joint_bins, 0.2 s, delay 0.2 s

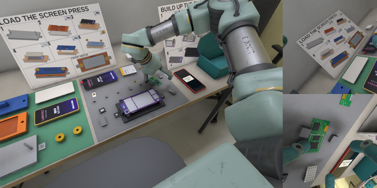R joints 108 36 -124 103 -136 116 -66, 496 -343 841, 0 -57 -82, 0 -82 57, 74, tips 0 -44 147, 39 23 146, -39 23 146. L joints 22 83 -19 126 -74 11 -115, 503 277 1047, 75 -66 -6, -66 -75 -1, 142, tips 0 82 147, 71 -41 147, -71 -41 147. Torso joints 251. Base. Head -27 49. Camera 94 -34 1284, 58 -30 -76, -45 -89 0

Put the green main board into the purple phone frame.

128 128 128 128 128 128 128 134 128 128 128 128 128 128 128 128 128 128 128 128 128 128 128 128 255 128 128 128 128 128 128 128 128 128 128 128 128 128 128 128
